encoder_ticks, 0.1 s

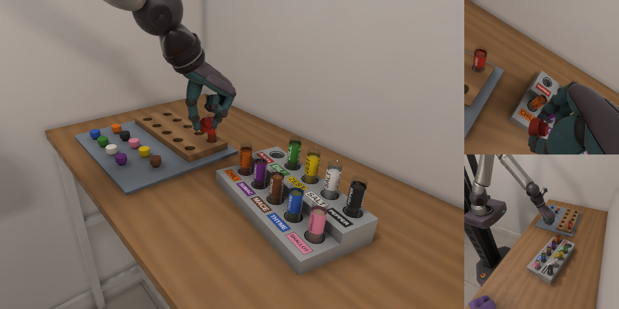R joints -47 28 -49 110 38 24 -14, 541 66 167, -10 7 -99, 98 -16 -11, 12, tips 15 28 124, 16 64 125, 7 45 63, -10 43 56, -22 42 51. Torso joints 685. Base. Camera 184 -438 435, 57 67 -48, 77 -64 2
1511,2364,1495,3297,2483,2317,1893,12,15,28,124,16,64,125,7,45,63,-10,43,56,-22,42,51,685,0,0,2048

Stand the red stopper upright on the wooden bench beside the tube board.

1716,2268,1706,3389,2711,2277,1621,0,17,46,119,18,47,120,7,45,63,-11,42,56,-22,41,51,684,0,0,2048
